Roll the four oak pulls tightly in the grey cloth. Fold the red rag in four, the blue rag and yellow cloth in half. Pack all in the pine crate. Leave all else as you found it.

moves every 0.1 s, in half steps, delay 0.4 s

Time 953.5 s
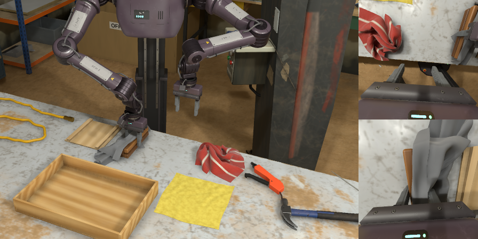C532 R461775641501600500407501537041e393677661 L516738648500600500407500536072e583656671

hold
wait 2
R494504503
R494502503
hold
R496502502 L498498502
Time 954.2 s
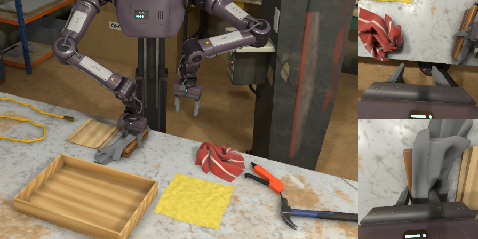C532 R461775641501600500407501537041e393677661 L516738648500600500407500536072e583656671

hold
hold
hold
hold
hold
hold
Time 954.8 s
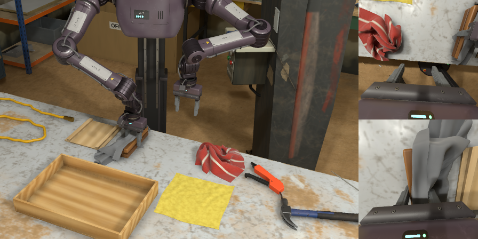C532 R460774641501600500407501537041e393677661 L516738648500600500407500536072e583656671

hold
hold
hold
hold
hold
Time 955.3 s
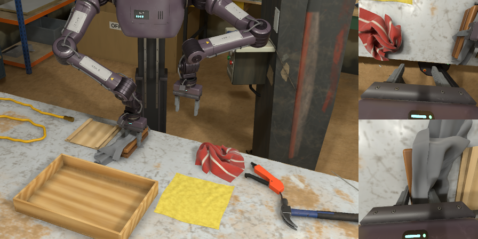C532 R460775641501600500407501537041e393677661 L516738648500600500407500536072e583656671

hold
hold
hold
hold
hold
